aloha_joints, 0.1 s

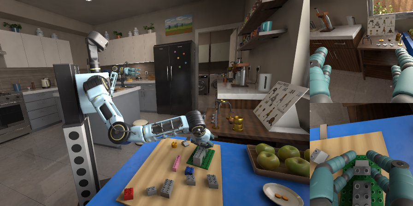R joints 21 39 10 74 69 -82 30, 563 -416 70, 49 47 -73, 69 -72 0, 16, tips 19 -16 131, 19 16 131, -19 21 133, -19 -20 132. L joints -7 44 71 128 100 -83 68, 377 422 424, 91 -38 -19, -40 -90 -14, 112, tips 19 66 131, 19 -66 131, -19 -66 131, -19 66 131. Torso joints 634. Base. Camera 180 -997 439, 23 95 -23, 97 -25 -6
[-0.130, 0.765, 1.243, 2.241, 1.742, -1.443, 1.186, 1.00, 0.019, 0.066, 0.131, 0.019, -0.066, 0.131, -0.019, -0.066, 0.131, -0.019, 0.066, 0.131, 0.365, 0.679, 0.175, 1.290, 1.213, -1.426, 0.521, 0.14, 0.019, -0.016, 0.131, 0.019, 0.016, 0.131, -0.019, 0.021, 0.133, -0.019, -0.020, 0.132, 0.634, 0.000, 0.000, 0.000]

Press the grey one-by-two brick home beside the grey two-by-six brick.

[-0.130, 0.765, 1.243, 2.241, 1.742, -1.443, 1.186, 1.00, 0.019, 0.066, 0.131, 0.019, -0.066, 0.131, -0.019, -0.066, 0.131, -0.019, 0.066, 0.131, 0.367, 0.677, 0.172, 1.292, 1.211, -1.426, 0.525, 0.15, 0.019, -0.016, 0.131, 0.019, 0.016, 0.131, -0.019, -0.019, 0.110, -0.019, 0.020, 0.109, 0.634, 0.000, 0.000, 0.000]
